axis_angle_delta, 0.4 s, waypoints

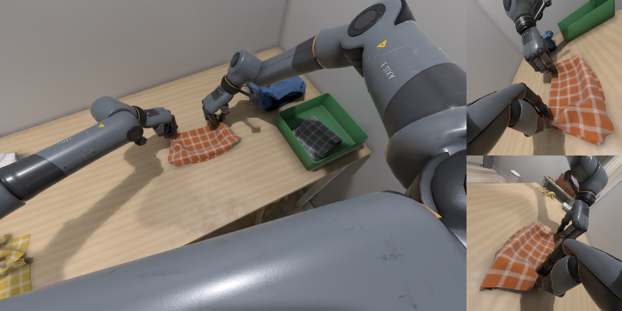R 568 -84 40, 0 -1 -100, -10 100 -1, 0, tips 16 35 124, 24 51 125, 6 50 125, -13 48 121. L 557 91 42, -2 -1 -100, -56 83 1, 0, tips 16 -42 123, 24 -56 124, 6 -46 123, -13 -48 121. Base. Camera 112 -17 662, 44 -12 -89, -26 -96 0

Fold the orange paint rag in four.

right position: 0.9 0.2 -1.8; rotation: -0.07 -1.00 0.06 0.7; thumb: 0.4 3.0 -1.3; index: -0.1 -1.7 -0.7; middle: 0.0 -1.0 -0.5; ring: 0.0 0.0 0.0
left position: 0.9 0.2 -1.9; rotation: -0.05 -0.97 0.24 0.8; thumb: 0.4 -2.5 -1.2; index: -0.1 1.5 -0.6; middle: 0.0 0.3 -0.2; ring: 0.0 -0.1 0.0
base: 0.0 0.0 0.0
